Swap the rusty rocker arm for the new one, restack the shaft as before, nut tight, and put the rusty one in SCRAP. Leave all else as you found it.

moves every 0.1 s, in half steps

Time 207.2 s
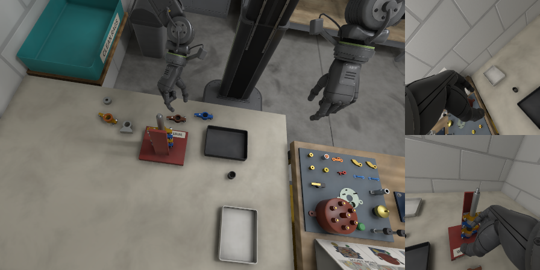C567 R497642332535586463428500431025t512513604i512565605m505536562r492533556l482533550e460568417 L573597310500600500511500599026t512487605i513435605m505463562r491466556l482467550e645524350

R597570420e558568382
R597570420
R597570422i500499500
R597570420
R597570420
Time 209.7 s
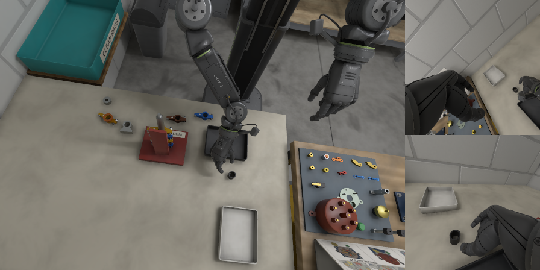C567 R539675295535586464428500430024t513514604i513565605m505536562r492533556l482533550e503596378 L573597310500600500511500599026t512487605i513435605m505463562r491466556l482467550e645524350

R527514475
R533526467502500502500
R531534471
R521538481
R512536492
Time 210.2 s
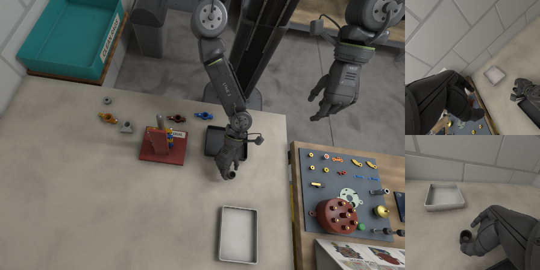C567 R543679290535587465428500430024t513514604i513565605m505536562r492533556l482533550e515599375 L573597310500600500511500599026t512487605i513435605m505463562r491466556l482467550e645524350

R504524500
hold
hold
Rt500503500i500497500
R500498502t500508500i500491500
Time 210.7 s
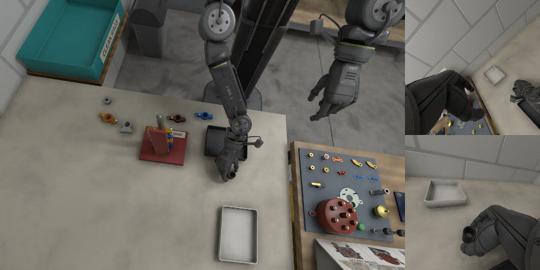C567 R544683289534587465428500430023t513514604i513564605m505536562r492533556l482533550e519601376 L573597310500600500511500599026t512487605i513435605m505463562r491466556l482467550e645524350

Rt500512500i500488500
Rt500511500i501489500
Rt500506500i500494500
Rt500503499i501494498r500500499
Rt501509497i502488496m500500498r500500498l500500498
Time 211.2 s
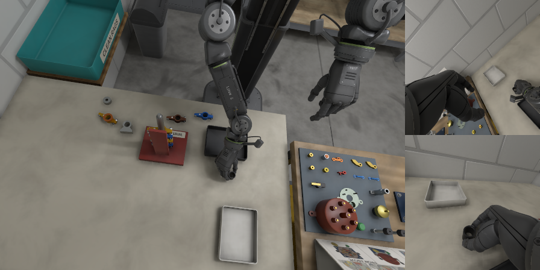C567 R544683289534587465428500430012t512521605i512556606m505536562r492533556l482533550e519601375 L574597310500600500511500599026t512487605i513435605m505463562r491466556l482467550e645524350

Rt502515495i503484494m500500497r500500497l501500498
R500496502i502486495
R500482502t502517495i502485495m500500497r500500498l501500498
R500464502m500500497r500500498e472480493
R496436504r500500498l500500498e444462490
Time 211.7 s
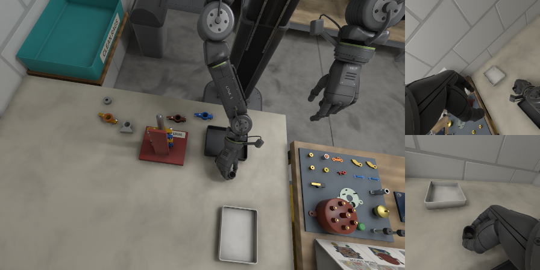C567 R544682289534587465428500431011t513522604i513554605m506536558r492533552l482533547e517600375 L574597310500600500511500599026t512487605i513435605m505463562r491466556l482467550e645524350

R488412510t501516496m500500497r500500498l500500498e420452493
R467392519e398442502
R449382530m500500498r500500498l500501498e385434512
R435378536e383430524
R428380539500500498500m500501498r500501498l500501498e389428532
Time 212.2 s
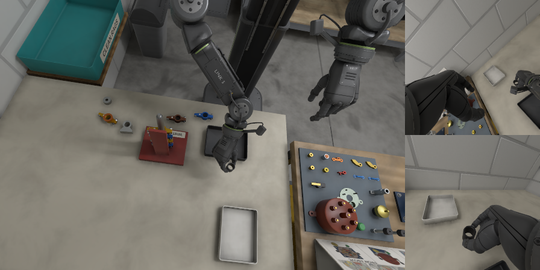C567 R538662292534587464428500431011t512522605i513554605m506536554r492533549l482534544e498589376 L573597310500600500511500599026t512487605i513435605m505463562r491466556l482467550e645524350

R424380539e396428540
R424380539e404426544
R424380539500500500500e412428551
R424380541r500501499l500501499e420428555
R426380541e426430561
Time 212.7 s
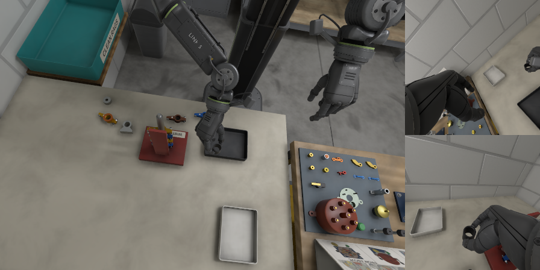C567 R522638299534587464428500431011t512522605i513554605m506537553r492534548l482535543e478574385 L573597310500600500511500599026t512487605i513435605m505463562r491466556l482467550e645524350

R424380539e434432564
R422382539e442436566
R418388541t502516495r499501500e445440574
R404410544e451450580
R392440546
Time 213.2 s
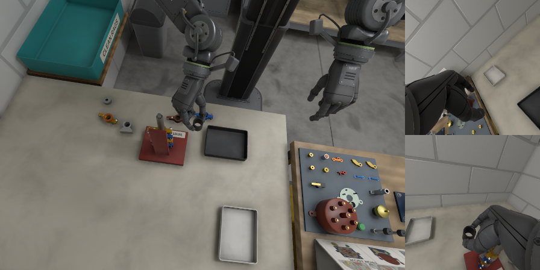C567 R506616307534587464428500431011t513522604i513554605m506537553r491535547l482535542e465562400 L573597310500600500511500599026t512487605i513435605m505463562r491466556l482467550e645524350

R384478546
R388510542
R409524533
R435524522
R464514513
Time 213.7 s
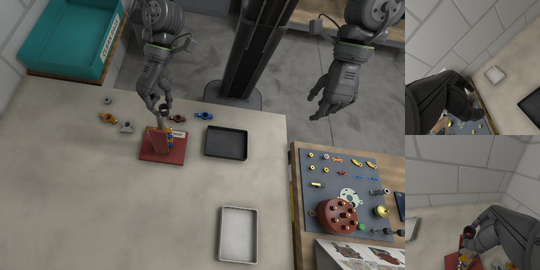C567 R485616314534587464428500431011t513522604i513554605m506537553r491536547l481535542e460559415 L573597310500600500511500599026t512487605i513435605m505463562r491466556l482467550e645524350

R484508507500502500500
hold
R500500504
hold
hold
hold
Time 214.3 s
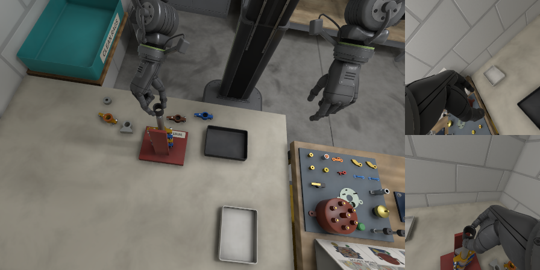C567 R483617315534587464427500431011t513522604i513554605m506537553r491536547l481535542e459559416 L573597310500600500511500599026t512487605i513435605m505463562r491466556l482467550e645524350

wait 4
R504498502
hold
hold
R504510502502500502500
R502526504
R502540504502500504500
R502548504
